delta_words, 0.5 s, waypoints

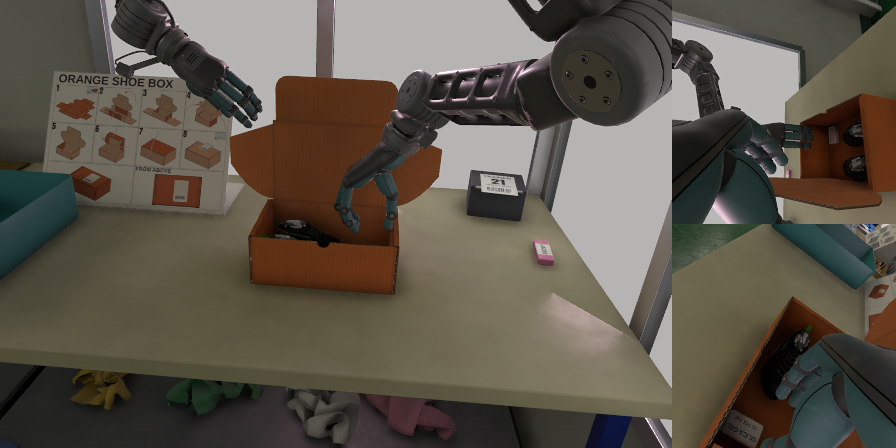R 72 384 808, 16 99 -2, -98 16 13, 41, tips 15 19 125, 21 74 126, 4 75 125, -13 75 122. L -169 239 932, 54 76 36, -60 5 80, 65, tips 15 -7 124, 21 -87 125, 4 -87 125, -13 -87 121. Base. Camera 495, 2 43 90, 100 -4 0

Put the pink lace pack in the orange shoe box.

R right 112 up 18 away 9 tipaway 2 cw 42 tipleft 1 open 3t500499500i500502500m500502500r500502500 L near 1 open 1i500501500m500500500 B500500500
